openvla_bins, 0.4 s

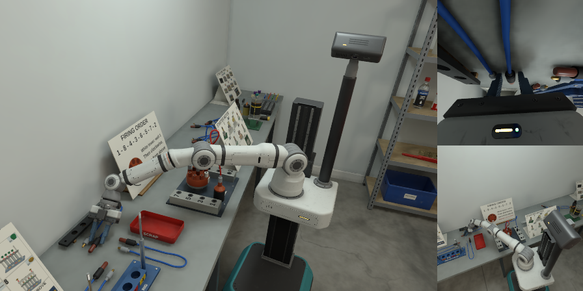R -471 364 1204, -22 94 -26, 97 21 -7, 34. Base. Camera 1716, 6 -89 -45

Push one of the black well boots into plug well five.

127 131 127 128 128 128 79 128 128 128
